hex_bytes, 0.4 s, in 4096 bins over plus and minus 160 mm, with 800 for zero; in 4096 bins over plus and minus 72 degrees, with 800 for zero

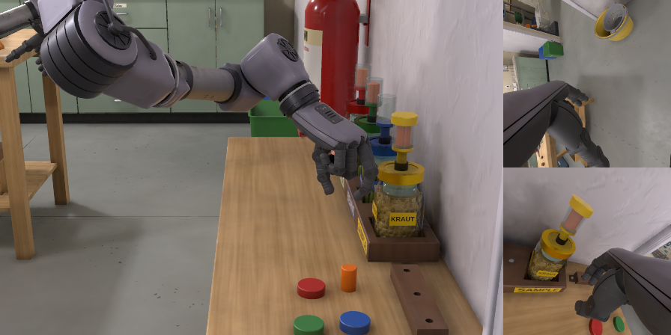R 143 384 1015, 8 99 -7, 84 -11 -53, 38, tips 15 21 124, 23 73 125, 5 73 126, -11 40 66, -27 37 59. L -559 327 1739, -68 74 3, -45 -39 -80, 96, tips 15 12 123, 26 -105 124, 5 -106 125, -16 -106 122, -40 -102 103. Base. Camera 507, 0 33 95, 100 0 0

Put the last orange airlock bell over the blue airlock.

4EC9B3A6688281A7CF99D800800800800800800800800800800800800800800800800800800800800800000800800800800800800800800800800800800800800800800800800
